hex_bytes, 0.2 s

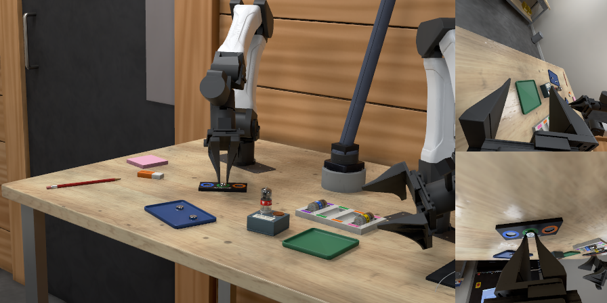R -3 472 1653, 4 85 -53, 100 0 7, 15. L 256 391 1217, -94 33 -2, -23 -62 75, 75. Camera 1346, 0 24 97, 100 -1 0

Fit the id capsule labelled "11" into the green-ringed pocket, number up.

8057FF8028008017F8D70800800800800800800000
